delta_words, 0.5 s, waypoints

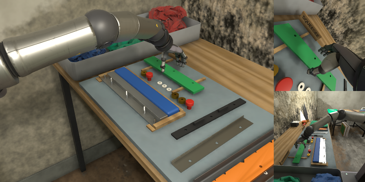R 116 524 922, -1 100 0, 80 1 60, 68, tips 13 -1 104, 18 79 106, 3 80 105, -11 80 102. Base. Camera 582, -2 57 82, 100 3 0

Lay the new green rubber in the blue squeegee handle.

R down 23 tipright 1 close 5t500506501i500497500m500496500r500495500 B500500500
